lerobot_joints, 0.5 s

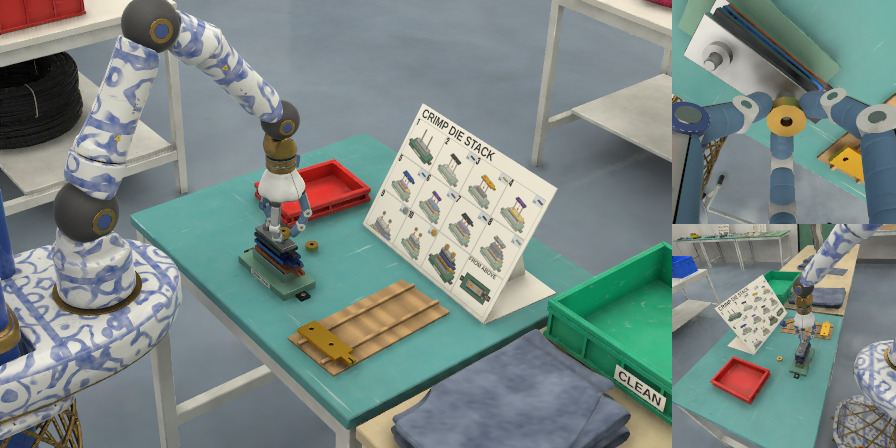R joints -10 23 -15 119 10 39 69, 451 -25 124, 0 0 -100, 15 -99 0, 21, tips 0 -18 145, 17 11 146, -17 8 146. Torso joints 549. Base. Camera -521 -1468 1279, 51 66 -55, 80 -60 1
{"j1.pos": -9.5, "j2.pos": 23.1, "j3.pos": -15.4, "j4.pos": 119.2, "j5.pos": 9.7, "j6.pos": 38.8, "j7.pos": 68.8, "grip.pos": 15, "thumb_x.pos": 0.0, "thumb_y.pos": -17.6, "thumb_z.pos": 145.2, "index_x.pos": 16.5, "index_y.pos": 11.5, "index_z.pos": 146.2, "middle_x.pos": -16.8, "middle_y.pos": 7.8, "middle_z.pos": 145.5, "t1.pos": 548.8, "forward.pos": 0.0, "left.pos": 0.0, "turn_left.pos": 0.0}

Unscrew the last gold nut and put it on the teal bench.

{"j1.pos": 3.4, "j2.pos": 22.4, "j3.pos": -0.4, "j4.pos": 118.7, "j5.pos": 0.0, "j6.pos": 38.9, "j7.pos": 10.3, "grip.pos": 5, "thumb_x.pos": 0.0, "thumb_y.pos": -11.7, "thumb_z.pos": 142.3, "index_x.pos": 7.1, "index_y.pos": 2.0, "index_z.pos": 140.5, "middle_x.pos": -5.6, "middle_y.pos": 5.6, "middle_z.pos": 140.7, "t1.pos": 549.0, "forward.pos": 0.1, "left.pos": 0.2, "turn_left.pos": 0.0}
